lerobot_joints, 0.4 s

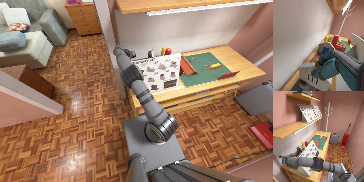R joints -27 55 -27 59 -28 52 130, 693 9 188, 56 0 -83, 0 -100 0, 13, tips 14 26 105, 18 51 105, 4 52 105. Torso joints 578. Base. Head -15 58. Camera 7 141 715, 51 -14 -85, -26 -97 0
{"j1.pos": -26.7, "j2.pos": 54.6, "j3.pos": -27.4, "j4.pos": 58.9, "j5.pos": -28.1, "j6.pos": 51.7, "j7.pos": 130.0, "grip.pos": 16, "thumb_x.pos": 13.8, "thumb_y.pos": 25.7, "thumb_z.pos": 104.7, "index_x.pos": 18.0, "index_y.pos": 51.2, "index_z.pos": 105.0, "middle_x.pos": 3.6, "middle_y.pos": 51.6, "middle_z.pos": 105.2, "t1.pos": 577.7, "forward.pos": 0.0, "left.pos": 0.0, "turn_left.pos": 0.0, "pan.pos": -15.0, "tilt.pos": 57.9}

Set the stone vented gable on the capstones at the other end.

{"j1.pos": -26.8, "j2.pos": 54.7, "j3.pos": -27.5, "j4.pos": 59.0, "j5.pos": -28.0, "j6.pos": 51.7, "j7.pos": 130.2, "grip.pos": 16, "thumb_x.pos": 13.4, "thumb_y.pos": 24.7, "thumb_z.pos": 104.7, "index_x.pos": 18.6, "index_y.pos": 51.9, "index_z.pos": 105.1, "middle_x.pos": 4.0, "middle_y.pos": 52.3, "middle_z.pos": 105.2, "t1.pos": 577.6, "forward.pos": 0.0, "left.pos": 0.0, "turn_left.pos": 0.0, "pan.pos": -15.0, "tilt.pos": 57.9}
